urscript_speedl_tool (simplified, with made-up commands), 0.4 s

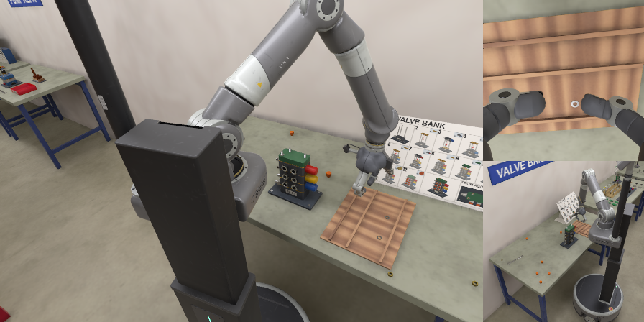R 363 738 778, -2 100 0, 72 1 70, 35, tips 0 -30 158, 30 125 157, 0 28 160, -30 125 157. Base. Camera 860, -7 59 81, 99 12 0

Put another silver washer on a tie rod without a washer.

speedl(in_tool([-0.184, 0.061, 0.171, 0.01, -0.02, 0.25]), a=5)
rq_move(197)
set_thumb([0.000, 0.000, 0.000])
set_index([0.000, 0.000, 0.000])
set_middle([0.000, 0.000, 0.000])
set_ring([0.000, 0.000, 0.000])
set_base([0.000, 0.000, 0.000])
